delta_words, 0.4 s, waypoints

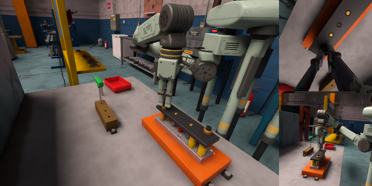R 96 230 406, 0 100 0, -40 0 -92, 11. Base. Camera 364, 1 45 89, 100 -3 0

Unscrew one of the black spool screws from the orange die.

R right 0 ccw 52 tipleft 1 close 11 B500500500
